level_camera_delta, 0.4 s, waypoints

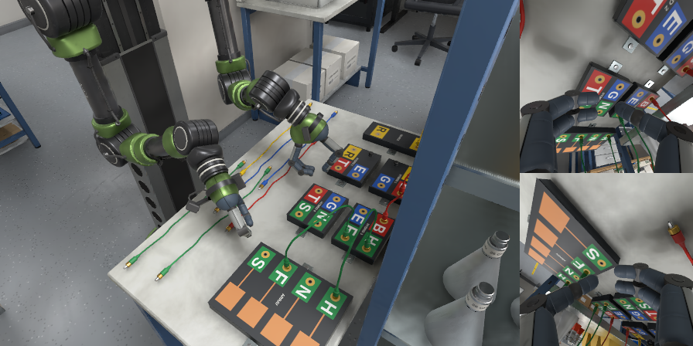R -69 612 463, 37 89 -26, -22 35 91, 20, tips 0 -19 129, 12 18 130, -12 18 131. L 105 604 630, 20 91 -36, 95 -27 -16, 20, tips 0 19 129, 12 -17 130, -12 -18 130. Base. Camera 689, -5 69 73, 100 7 0

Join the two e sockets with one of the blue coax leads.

R475480570489470547499t500500500i500499500m500500500 L513488620547518499500t500500500i500501500m500500500 B500500500
